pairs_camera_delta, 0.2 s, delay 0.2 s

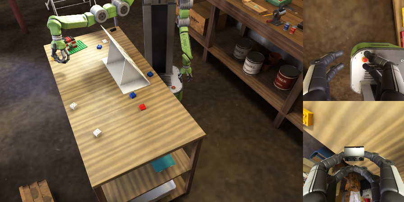R -619 -274 1623, -5 84 54, 98 15 -15, 41, tips 18 -26 146, 18 31 146, -18 5 140, -18 -5 140. L 297 -187 2117, 2 68 73, -100 5 -2, 49, tips 18 33 146, 18 -33 146, -18 -33 146, -18 33 146. Base. Camera 1865, -2 -68 -73

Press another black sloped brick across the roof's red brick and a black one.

R: position x=-7 y=-100 z=+52 rotation rx=+1.2 ry=+10.8 rz=+10.8 grip=-15 thumb thumb_x=+0 thumb_y=+32 thumb_z=-14 index index_x=+0 index_y=-46 index_z=-21 middle middle_x=+0 middle_y=-19 middle_z=-11 ring ring_x=+0 ring_y=+20 ring_z=-12 | L: position x=+0 y=+0 z=+0 rotation rx=-0.1 ry=+0.0 rz=+0.0 grip=+1 thumb thumb_x=+0 thumb_y=+0 thumb_z=+0 index index_x=+0 index_y=-1 index_z=+0 middle middle_x=+0 middle_y=-1 middle_z=+0 ring ring_x=+0 ring_y=+1 ring_z=+0 | base forward=+0 left=+0 turn_left=+0.0
